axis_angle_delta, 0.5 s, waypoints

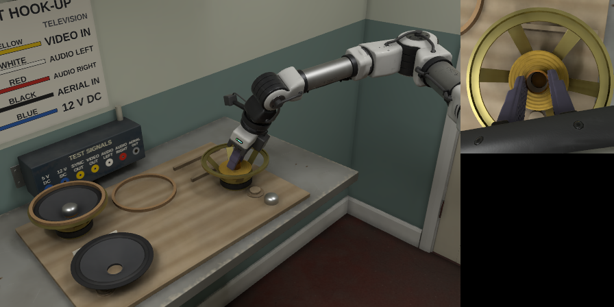R 746 230 78, 39 17 -90, 45 -89 3, 28. Base. Camera -94 767 667, 74 -46 -49, -55 -84 -4

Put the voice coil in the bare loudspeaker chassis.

position: 0.0 0.0 -1.2; gripper: 2.3
base: 0.0 0.0 0.0
